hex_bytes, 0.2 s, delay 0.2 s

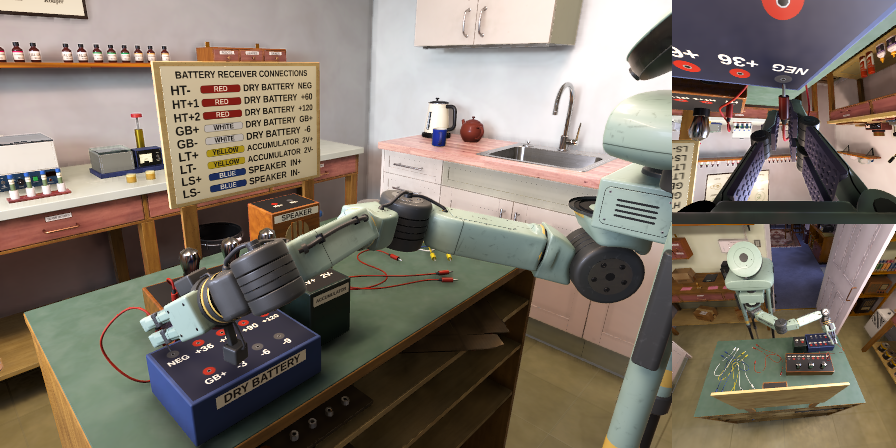R -253 366 553, -72 55 42, -50 0 -87, 10. Base. Camera 482, 0 35 94, 100 -1 0

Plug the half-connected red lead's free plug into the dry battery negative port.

8267F97EF800800800EDD800800800
